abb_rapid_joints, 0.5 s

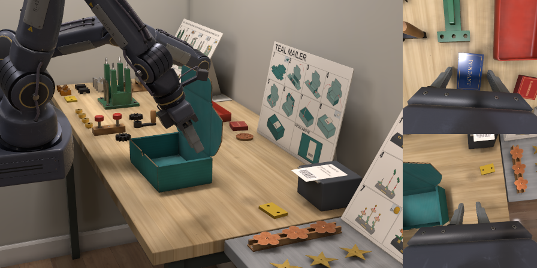R joints -13 16 -49 121 34 18 -66, 419 -380 162, 44 0 -90, 1 -100 0, 28. L joints -34 87 -69 65 43 58 72, 605 181 24, 1 24 -97, 100 -8 -1, 84. Torso joints 569. Base. Camera -16 -1617 640, 32 89 -33, 94 -34 0
T_ROB_R: MoveAbsJ [-13.1,16.1,-48.6,121.3,34.3,17.7,-66.0], vmax, fine, tool0;
T_ROB_R: g_MoveTo 28.0;
T_ROB_L: MoveAbsJ [-34.4,87.4,-68.7,65.2,43.4,58.4,71.8], vmax, fine, tool0;
T_ROB_L: g_MoveTo 83.7;
Set_torso [569.3];
Set_base [0.0,0.0,0.0];

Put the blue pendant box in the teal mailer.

T_ROB_L: MoveAbsJ [-34.1,87.8,-68.2,65.5,43.9,57.0,71.7], vmax, fine, tool0;
T_ROB_L: g_MoveTo 47.7;
